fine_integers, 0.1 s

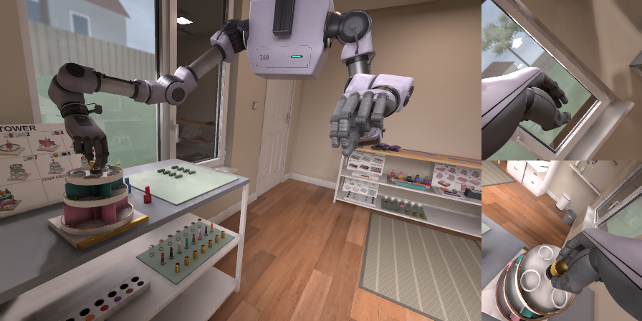R 542 -386 194, 1 0 -100, 10 99 0, 26, tips 15 25 124, 22 67 126, 5 66 125, -11 40 66, -27 38 60. L 505 258 335, 56 -9 -82, -73 42 -54, 15, tips 15 -32 124, 22 -62 125, 5 -62 125, -11 -40 66, -27 -38 60. Base. Camera 935 255 390, -88 -40 -24, -43 90 8
54239,-38574,19443,1619,31250,-61,2645,1471,2518,12413,2223,6687,12564,500,6640,12521,-1132,4026,6616,-2704,3761,5950,50453,25794,33491,-13832,22410,-5425,1520,1464,-3187,12386,2180,-6213,12513,500,-6200,12502,-1127,-3970,6595,-2707,-3774,5962,0,0,0

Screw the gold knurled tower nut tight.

54097,-38482,19598,-733,31425,31,1033,1516,3221,12319,2224,6349,12467,500,6280,12423,-1134,4026,6626,-2706,3760,5959,50425,25800,33492,-13830,22429,-5439,1547,1478,-3175,12313,2142,-6211,12513,500,-6193,12477,-1153,-3968,6605,-2734,-3768,5970,6,-5,1
